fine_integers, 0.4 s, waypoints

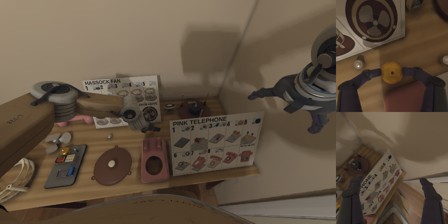R 323 -271 1220, 37 -37 -85, -71 -71 0, 126, tips 0 -74 146, 0 74 147. L 463 146 847, 40 -4 -92, -10 -99 0, 40, tips 0 28 130, 0 -28 130. Base. Camera 94 6 1461, 64 6 -77, 9 -100 0
32267,-27127,122000,26200,-10857,7483,12610,0,-7443,14610,0,7377,14668,46296,14641,84678,30481,-1594,6361,3957,0,2824,13018,0,-2793,12997,0,0,0

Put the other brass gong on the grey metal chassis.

32277,-27027,122026,26195,-10856,7483,12610,0,-7436,14613,0,7360,14675,40591,23747,87172,30837,453,6341,2468,0,1996,12688,0,-1545,12546,0,-4,0
